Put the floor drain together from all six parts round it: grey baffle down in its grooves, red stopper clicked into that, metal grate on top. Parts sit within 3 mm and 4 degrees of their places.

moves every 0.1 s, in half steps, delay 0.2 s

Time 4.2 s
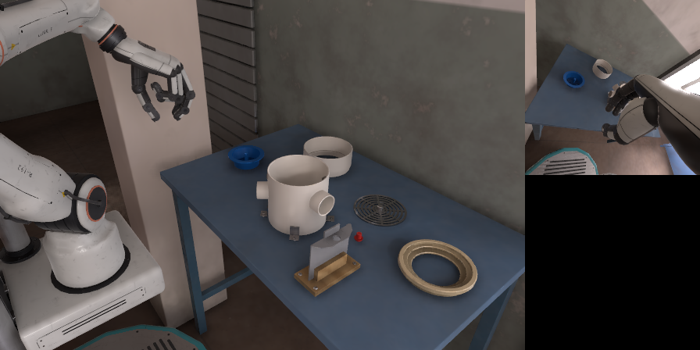C532 R436594479502600499596498528028t522540676i534589678m509591678r486557593l470555584e390544363

Rt500501500i500501500m500500501r500499500l500501500
Rt500502500i500499500m500499500r500499500l500500499
R502500501500502500500t499493503i501505502m500503502r500500502l500499501
R509502512502508500500
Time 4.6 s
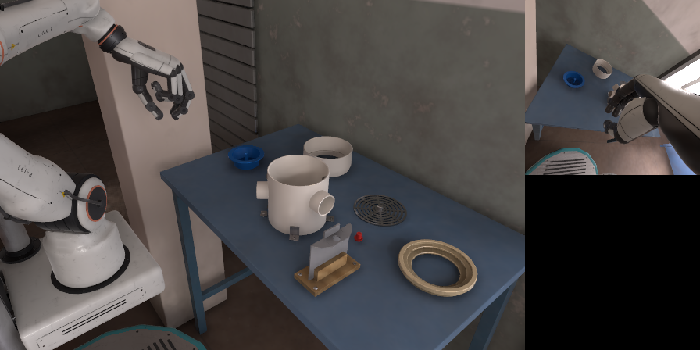C532 R436594479502600499596498528023t522545675i533588677m509590677r486557593l470556584e390544363

R517504527502518500500t500497501
R530508538502526500500i500501500m500501500
R543510538501534498500
R560512518500536498500
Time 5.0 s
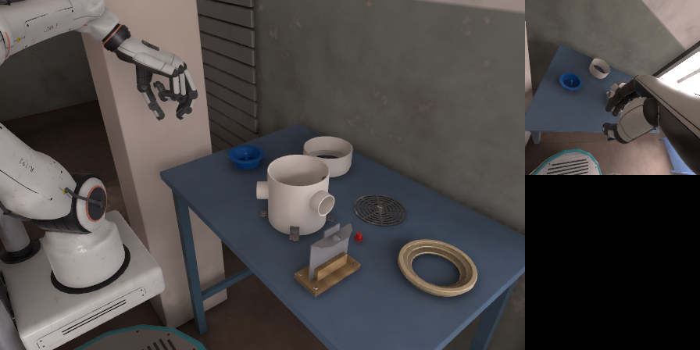C532 R440595484502600500599498516028t521542677i534591678m509591678r486557594l470555584e391539371

R576514491500536498500
R588516465501534498500
R592516447501530496500
R589514436499528494500
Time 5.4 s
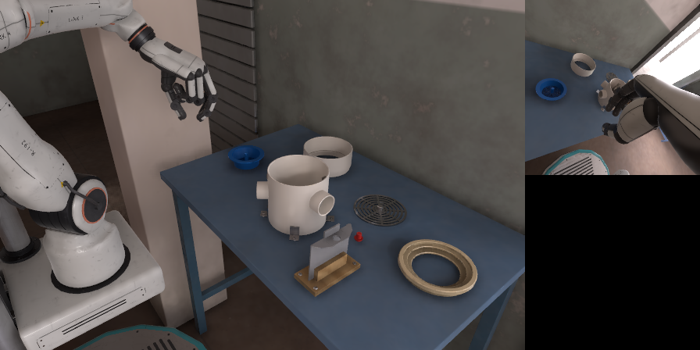C532 R455599484502600499599498489028t521542677i534591678m509591678r486557594l470555584e387533384

R588512432499526494500
R585512431499524494500
R585516429497524495500
R580518428497524495500
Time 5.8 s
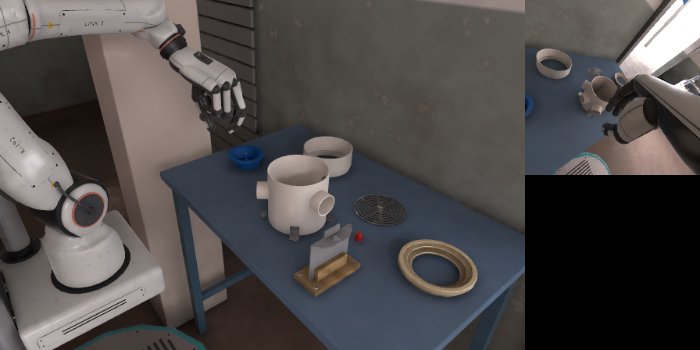C532 R475602470503600499595497470028t521542677i534591678m509591678r486557594l470555584e381532391

R580518426497524495500
R575518423497524495500
R573522421497524495500
R572524419496524493500
